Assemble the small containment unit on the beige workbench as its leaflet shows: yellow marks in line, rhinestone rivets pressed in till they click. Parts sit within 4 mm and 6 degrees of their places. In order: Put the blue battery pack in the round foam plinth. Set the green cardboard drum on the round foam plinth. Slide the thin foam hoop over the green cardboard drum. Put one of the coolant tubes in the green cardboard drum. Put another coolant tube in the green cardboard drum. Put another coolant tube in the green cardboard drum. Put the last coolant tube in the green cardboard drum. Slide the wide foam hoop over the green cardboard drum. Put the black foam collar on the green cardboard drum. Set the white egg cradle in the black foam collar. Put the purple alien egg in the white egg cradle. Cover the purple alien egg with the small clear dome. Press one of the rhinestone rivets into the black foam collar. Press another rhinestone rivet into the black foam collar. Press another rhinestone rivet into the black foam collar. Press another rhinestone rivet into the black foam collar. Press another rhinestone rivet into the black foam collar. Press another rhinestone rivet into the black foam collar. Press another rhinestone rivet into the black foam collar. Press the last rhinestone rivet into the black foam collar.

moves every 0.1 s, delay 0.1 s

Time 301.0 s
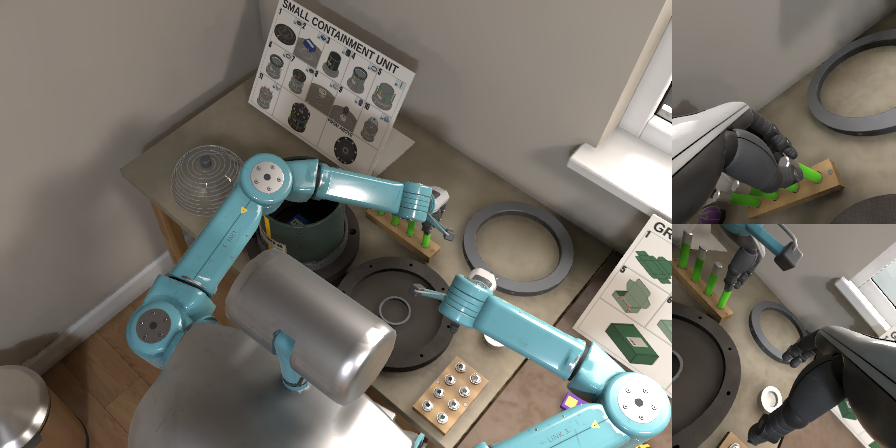C555 R565789409499600500558500582090t515494624i521599625m504599625e608743341 L552803465500600500452500412010t515468625i521444626m504442625e469735439

Lt501489497i499504498
Lt501489497i499505498m501504499
Lm501505498
L500499500
L500491500t500491497i500505498
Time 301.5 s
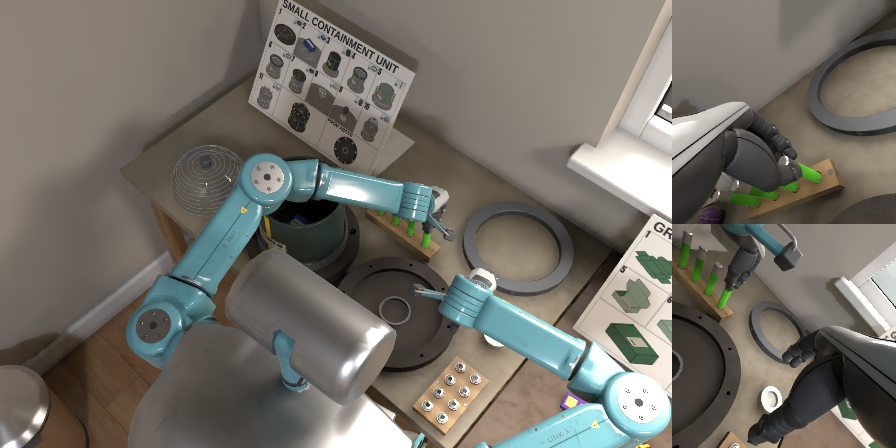C555 R565789409499600500558500582090t515494624i521599625m504599625e608743341 L552803465500600500452500412007t516466624i521444625m504442626e469735439

L500483500
L498476498
L494474494
L486475486500500501500e485478501
L476479479e479475502
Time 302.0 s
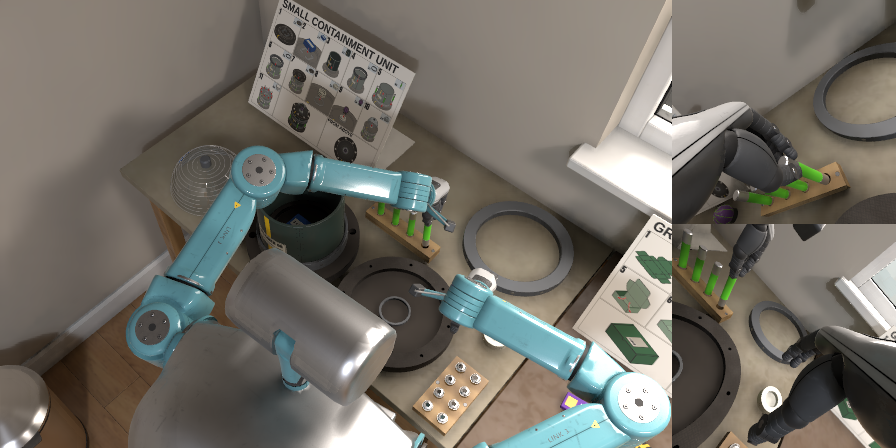C555 R565789409499600500558500582090t515494624i521599625m504599625e608743341 L551793464501600500452500412007t516466624i521445625m504442626e467730439

L466484477
L458488479500499501500t500489497i499506498m500506497
L455496489t500487496
L457502501499500502500i499507498
L459508516e463501506
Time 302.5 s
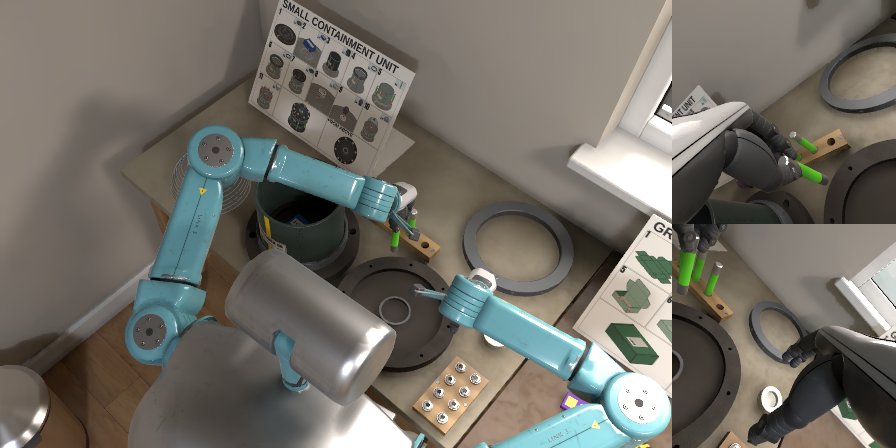C555 R565789409499600500558500582090t515494624i521599625m504599625e608743341 L529787456499600500453500412006t516465624i521445625m504443625e447721443

L463510527m501506497e466504505
L470513534500500502500t500491498i500505498m501505498
L478514536t500490497
L486514529t500488497i500506498m500506498
L492512520t500489496i499505498
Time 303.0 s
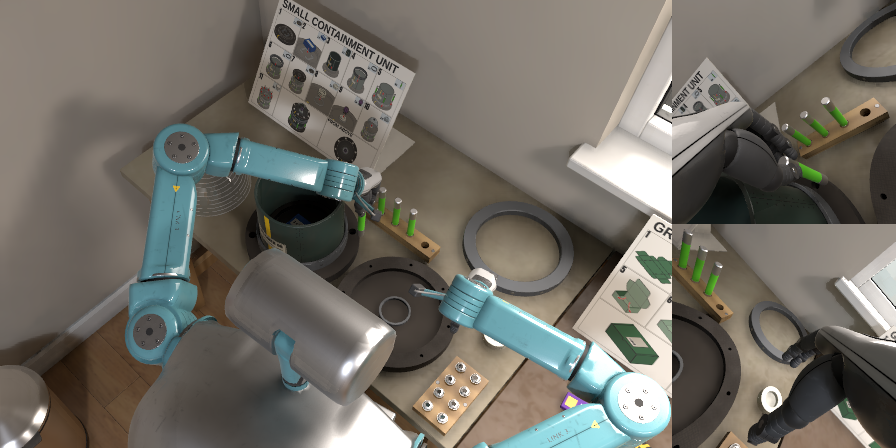C555 R565789409499600500558500582090t515494624i521599625m504599625e608743341 L516792471497600500452499412007t516466624i521445625m504443625e435724445

L496507511t500491497i499504498
hold
hold
hold
L499501499501500500500
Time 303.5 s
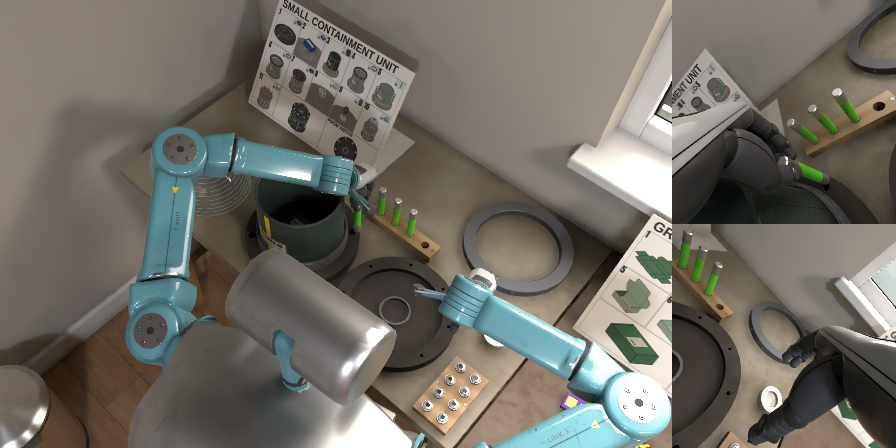C555 R565789409499600500558500582090t515494624i521599625m504599625e608743341 L514795474497600500452499412007t516466624i521445625m504443626e433727446

L498502499502500501500
L496502499503500501500
L496502499503500501500
L497503500
L498505500
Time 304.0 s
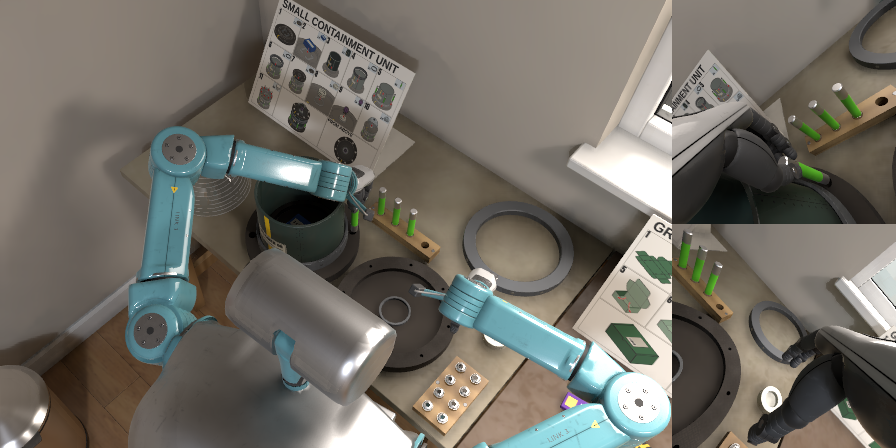C555 R565789409499600500558500582090t515494624i521599625m504599625e608743341 L513796474496600504453502412007t516466624i521445625m504443626e432727446

L499506500
L500506500
L500505500t499491498i500504499m501506497
L500505500
L500506500e502500500
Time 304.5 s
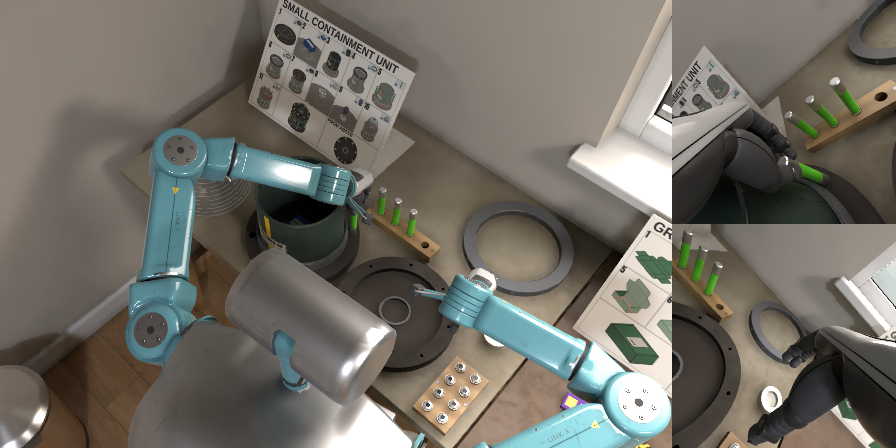C555 R565789409499600500558500582090t515494624i521599625m504599625e608743341 L512799474496600504453502412007t516466625i521444625m504443626e433728446

L500506500
L501505500
L500505500
L500504500
L500503500
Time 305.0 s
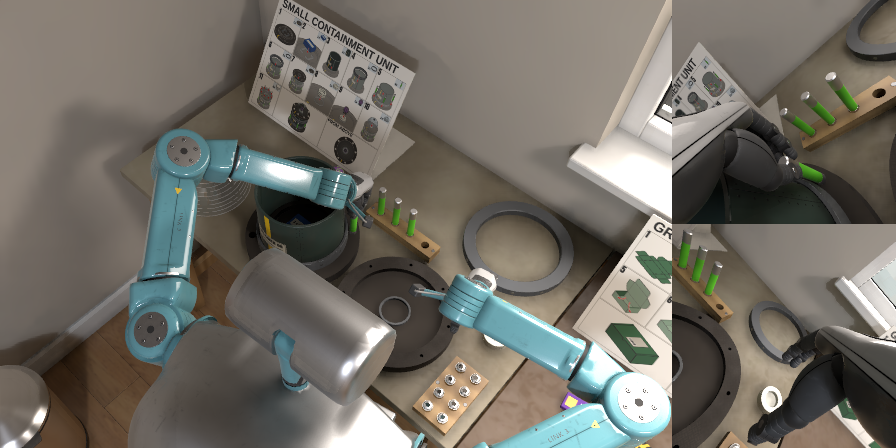C555 R565789409499600500558500582090t515494624i521599625m504599625e608743341 L512802474496600504453502412007t516466625i521445625m504443626e433729447

L500503500
L500500500t499488496i499505498m500507496
hold
hold
Li500506498
hold
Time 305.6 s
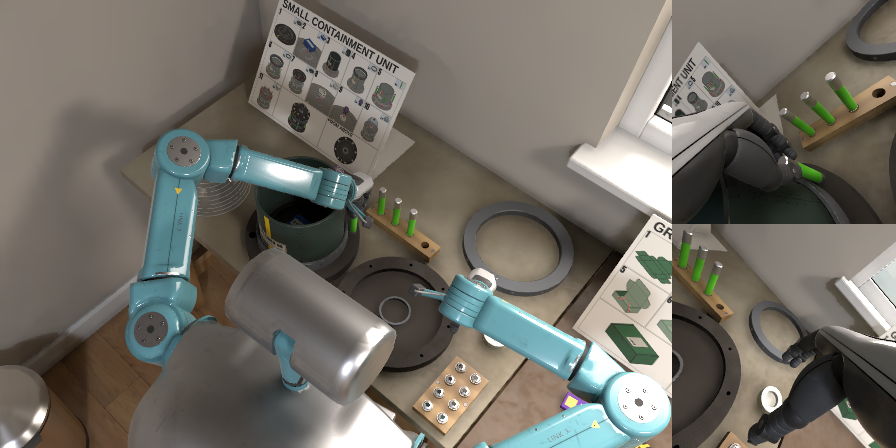C555 R565789409499600500558500582090t515494624i521599625m504599625e608743341 L512802474496600504453502412006t516465624i521444625m504443625e433729447

hold
Lt499491497i500504498m501506497
Lt500496499i500501499m500502499
Lt500501500i500499500m500499500
Lt500501500i500499500m500499500
Lt500502500i499498500m500498500
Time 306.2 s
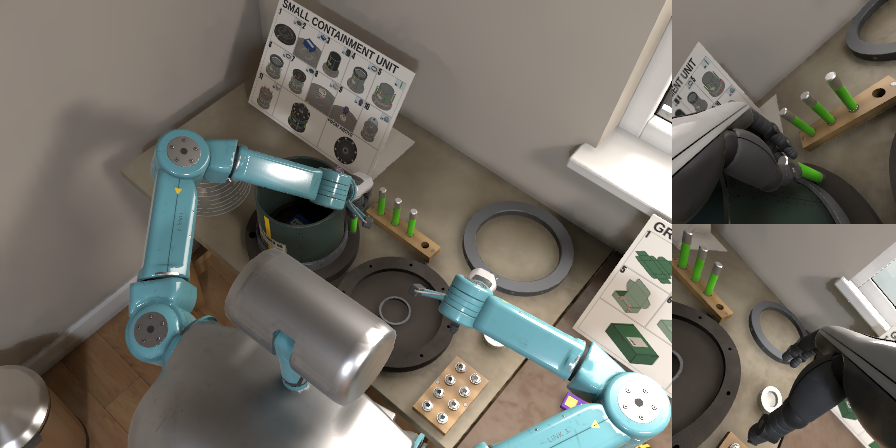C555 R565789409499600500558500582090t515494624i521599625m504599625e608743341 L512802474496600504453502412009t516466625i522444625m504442625e433729447

Lt500502500i500497500m500498500
Lt500505500i500493500m500495500
Lt500506500i500492501m500493500
Lt500504500i500494500m500495500
hold
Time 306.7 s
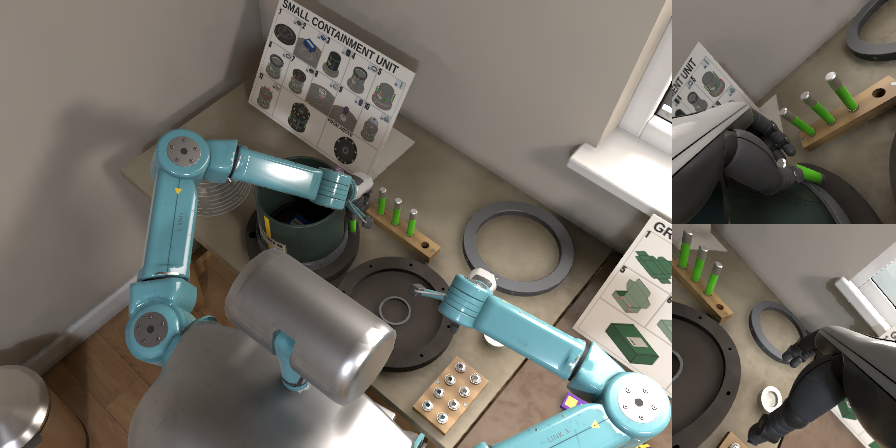C555 R565789409499600500558500582090t515494624i521599625m504599625e608743341 L512802474496600504453502412021t516472625i521436625m504435625e433729447

L500499500
L501492500
L503482500500501500500t499501500i500498500m501498500
L509472500500504500500t499502500i500497500
L515465500500507499500m500498500
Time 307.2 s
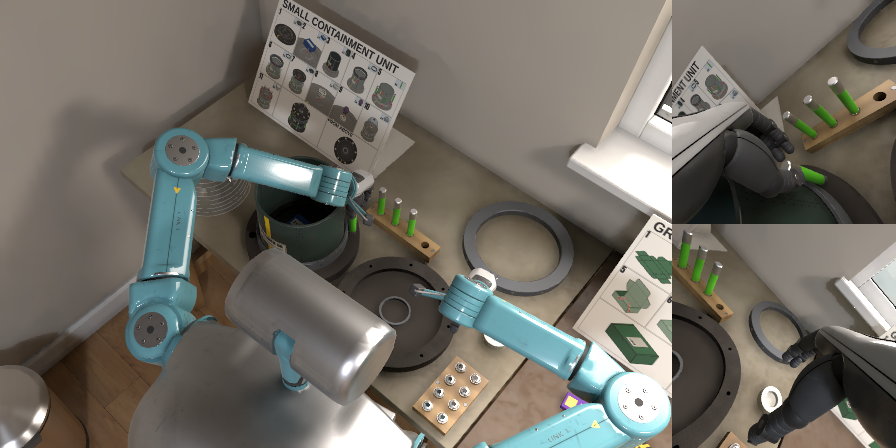C555 R565789409499600500558500582090t515494624i521599625m504599625e608743341 L513797474496600504451502413024t515473625i521434625m504433625e433726446

L526464500499512499500
L536468500498517499500t500501500e519491497
L544478500498519499500e529495497
L547489499498518498500
L542504499498516498500
